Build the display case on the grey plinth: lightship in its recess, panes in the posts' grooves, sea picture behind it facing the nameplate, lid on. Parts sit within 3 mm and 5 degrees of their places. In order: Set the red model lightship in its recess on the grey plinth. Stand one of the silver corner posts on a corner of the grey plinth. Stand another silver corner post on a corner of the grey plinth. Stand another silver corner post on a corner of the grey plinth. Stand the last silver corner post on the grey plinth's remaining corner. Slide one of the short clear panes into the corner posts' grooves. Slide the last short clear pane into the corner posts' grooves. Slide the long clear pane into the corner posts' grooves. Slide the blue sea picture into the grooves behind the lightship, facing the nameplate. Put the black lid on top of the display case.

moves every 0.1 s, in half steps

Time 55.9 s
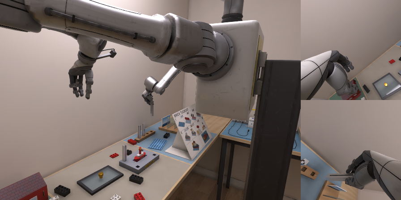C512 R503581594545580539435499576013t516537635i526566637m507566638r489541563e569487564 L433538435500600500577500436047t513481634i526418636m507417636r489457571e442479332

R482478394502530499500
R482492388502528499500
R484496387501528497500
R484500389501528497500e423516468
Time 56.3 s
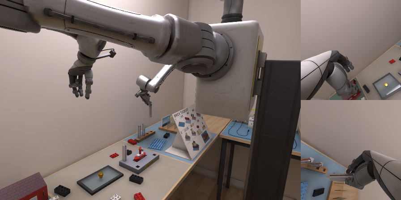C512 R499578571552580530453498588013t516537635i526566637m507566638r489541563e556488559 L432538435500600500577500436047t513481634i526418636m507417636r489457571e442479332

R484500389500526500500e423516464
R484498387500526500500e414506452
R484500387500528500500e406484440
R484500387500526500500e397468423
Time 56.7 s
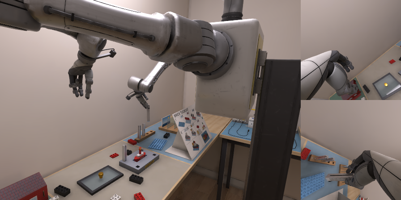C512 R496579547556581519471497596013t516537635i526566637m507566638r489541563e539487550 L432538435500600500577500436047t513481634i526418636m507417636r489457571e442479332

R484498389502526499500e407470421
R484496389502528499500e412470414
R484498389500528500500e420476411
R485498391500526500500e429486411
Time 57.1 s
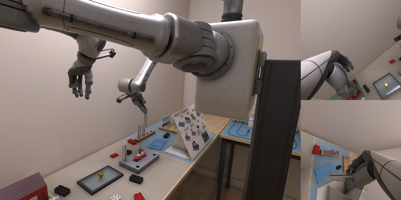C512 R492579523559580509490496599013t516537635i526566637m507566638r489541563e520480533 L432538435500600500577500436047t513481634i526418636m507417636r489457571e442479332

R485498391500526500500e441498419
R485500391501528502500e445496413
R485500391499528503500e447498409
R485502391498528501500e452500405
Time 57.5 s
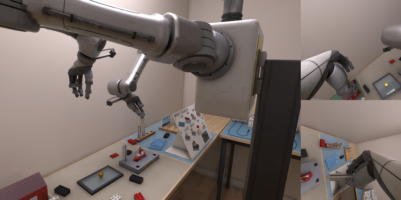C512 R488579499559581498510495599013t516537635i526566637m507566638r489541563e508478515 L432538435500600500577500436047t513481634i526418636m507417636r489457571e442479332

R487510395500528500500e461516415
R490534406501530502500e469546435
R492562423501534502500e475574448
R497586453499532503500
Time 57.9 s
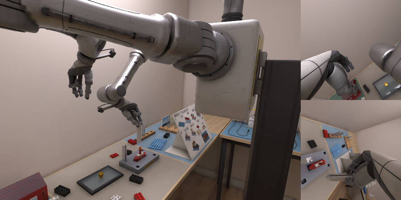C512 R484586478556581486532494595013t516537635i526566637m507566638r489541563e501486499 L432538435500600500577500436047t513481634i526418636m507417636r489457571e442479332

R500600480499530503500
R503602497501526502500
R505594502501522502500
R504574500499516503500
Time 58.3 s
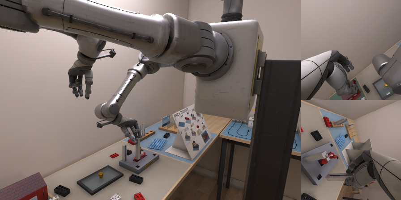C512 R484608475552581475550494586013t516537635i526566637m507566638r489541563e500506497 L432538435500600500577500436047t513481634i526418636m507417636r489457571e442479333

R504550500499510503500
R504524500
hold
hold
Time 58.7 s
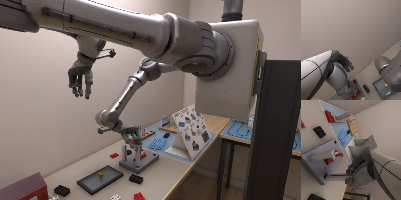C512 R484615475551582472554495584013t516537635i526566637m507566638r489541563e501513496 L432538435500600500577500436047t513481634i526418636m507417636r489457571e442479332

hold
hold
R503498501
R503498503
hold
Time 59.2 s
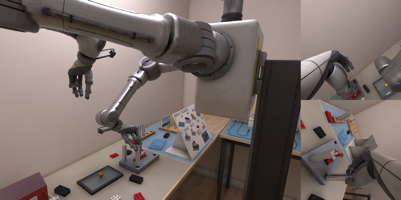C512 R484615475550582472554495584013t516537635i526566637m507566638r489541563e501513496 L432538435500600500577500436047t513481634i526418636m507417636r489457571e442479332

hold
hold
R503500503
R503506503
R503508503
